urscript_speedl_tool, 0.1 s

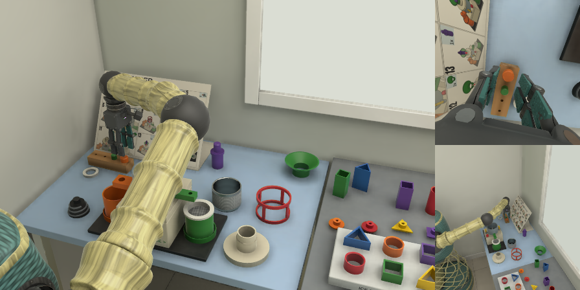R -336 832 1338, 1 100 0, -45 0 -89, 41. Base. Camera 926, -1 53 85, 100 1 0

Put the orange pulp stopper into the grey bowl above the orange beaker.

speedl(in_tool([0.001, -0.002, 0.093, 0.00, 0.00, 0.00]), a=5)
rq_move(161)
set_base([0.000, 0.000, 0.00])
